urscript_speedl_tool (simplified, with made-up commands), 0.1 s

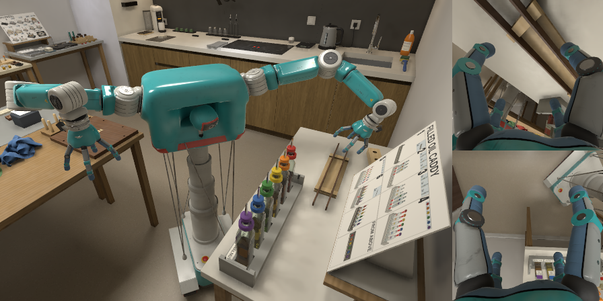R -417 486 655, 0 100 0, 95 0 32, 126, tips 0 -73 123, 72 0 123, 0 72 123, -72 0 123. L 532 657 1001, -38 90 22, 78 44 -44, 110, tips 0 62 123, 61 0 123, 0 -61 123, -61 0 123. Base. Camera 1627, -1 57 82, 100 2 0

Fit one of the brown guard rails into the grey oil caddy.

right: speedl(in_tool([0.000, 0.000, 0.000, 0.00, 0.00, 0.00]), a=5)
right: rq_move(0)
right: set_thumb([0.000, 0.000, 0.000])
right: set_index([0.000, 0.000, 0.000])
right: set_middle([0.000, 0.000, 0.000])
right: set_ring([0.000, 0.000, 0.000])
left: speedl(in_tool([0.015, 0.007, 0.097, 0.00, 0.00, 0.00]), a=5)
left: rq_move(33)
left: set_thumb([0.000, 0.000, 0.000])
left: set_index([0.000, 0.000, 0.000])
left: set_middle([0.000, 0.000, 0.000])
left: set_ring([0.000, 0.000, 0.000])
set_base([0.000, 0.000, 0.00])
